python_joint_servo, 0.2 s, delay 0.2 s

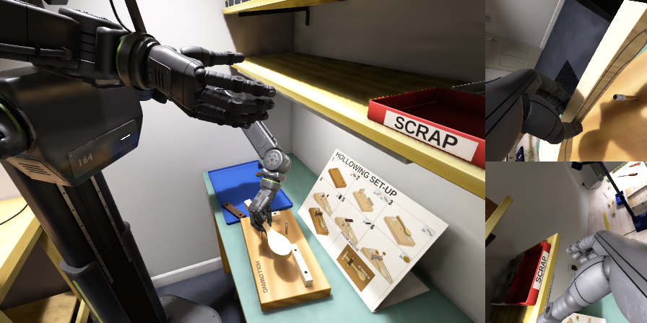R joints 143 40 -120 134 -133 69 22, 515 -80 646, 74 65 -16, 59 -75 -30, 81, tips 13 -10 103, 18 89 104, 3 90 105, -11 90 102, -24 88 86. L joints 54 50 -88 88 111 -53 -125, 440 171 144, 33 -23 -92, 71 70 7, 14, tips 14 -24 105, 21 -51 105, 6 -51 105, -8 -36 47, -19 -35 43. Torso joints 921. Base. Camera 619 -371 703, -34 80 -49, 93 35 -8
right.servo_j([2.489, 0.701, -2.098, 2.337, -2.329, 1.203, 0.390])
right.gripper.move(0.081)
right.move_thumb(0.013, -0.010, 0.103)
right.move_index(0.018, 0.089, 0.104)
right.move_middle(0.003, 0.090, 0.105)
right.move_ring(-0.011, 0.090, 0.102)
right.move_little(-0.024, 0.088, 0.086)
left.servo_j([0.950, 0.875, -1.532, 1.536, 1.931, -0.932, -2.177])
left.gripper.move(0.014)
left.move_thumb(0.014, -0.024, 0.105)
left.move_index(0.021, -0.051, 0.105)
left.move_middle(0.006, -0.051, 0.105)
left.move_ring(-0.008, -0.036, 0.047)
left.move_little(-0.019, -0.035, 0.043)
torso.move(0.921)
base.move(0.000, 0.000, 0.000)

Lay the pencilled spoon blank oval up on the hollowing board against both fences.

right.servo_j([2.491, 0.701, -2.097, 2.341, -2.329, 1.205, 0.391])
left.servo_j([0.961, 0.786, -1.504, 1.375, 1.977, -1.065, -2.355])
left.gripper.move(0.000)
left.move_thumb(0.016, -0.044, 0.097)
left.move_index(0.019, -0.040, 0.102)
left.move_middle(0.005, -0.041, 0.101)
left.move_ring(-0.009, -0.035, 0.047)
left.move_little(-0.018, -0.034, 0.044)
